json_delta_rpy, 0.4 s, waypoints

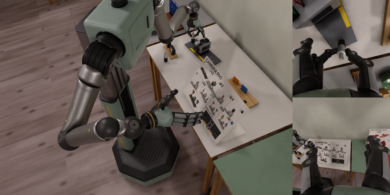R 418 -238 1309, 55 80 -23, 82 -57 0, 126, tips 0 -75 145, 23 74 147, 0 74 147, -23 74 147. L 170 677 871, 2 1 -100, -94 -34 -2, 15, tips 0 17 144, 23 -78 145, 0 -15 146, -23 -77 145. Base. Camera 584 -762 2082, -33 52 -79, 91 41 -11

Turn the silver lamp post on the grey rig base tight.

{"right": {"position": {"x": -0.4, "y": 0.0, "z": 0.1}, "rotation": {"roll": 0.1, "pitch": 0.0, "yaw": 0.0}}, "left": {"position": {"x": -0.1, "y": 0.3, "z": 1.4}, "rotation": {"roll": -0.1, "pitch": 0.0, "yaw": -1.8}, "grip": 0.00, "thumb": {"thumb_x": 0.0, "thumb_y": -23.2, "thumb_z": -11.8}, "index": {"index_x": 0.0, "index_y": -0.7, "index_z": -0.5}, "middle": {"middle_x": 0.0, "middle_y": 34.4, "middle_z": -21.0}, "ring": {"ring_x": 0.0, "ring_y": 0.1, "ring_z": 0.1}}}
